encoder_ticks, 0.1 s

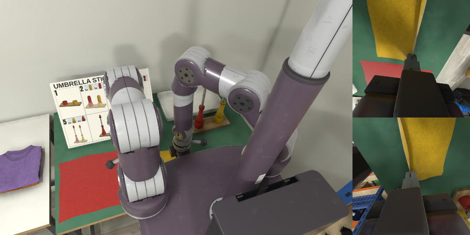R joints -40 43 29 113 2 -5 -51, 275 -7 802, 0 0 -100, 100 -2 0, 2. L joints -2 8 80 92 1 1 -91, 279 183 801, 0 0 -100, -100 2 0, 2. Torso joints 743. Base. Camera -224 231 1680, 63 -26 -74, -33 -94 5
1587,2534,2383,3332,2071,1991,1472,2,2029,2138,2958,3090,2061,2056,1015,2,743,0,0,2048

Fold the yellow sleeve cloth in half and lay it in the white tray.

1565,2550,2403,3334,2046,1953,1520,1,2031,2161,2973,3098,2038,2010,1037,1,742,0,0,2048
